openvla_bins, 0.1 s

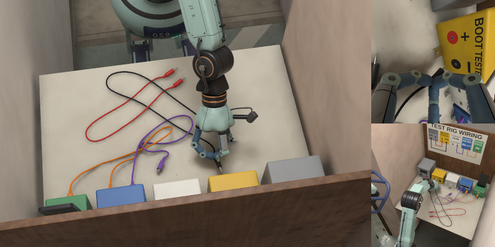R 75 87 1395, 5 91 42, -62 35 -70, 2, tips 0 -10 132, 5 3 129, -8 6 133. Base. Camera 1328, -1 -45 -90

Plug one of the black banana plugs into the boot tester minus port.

129 129 128 126 130 137 0 128 128 128 128 128 128 128 128 128 128 128 128
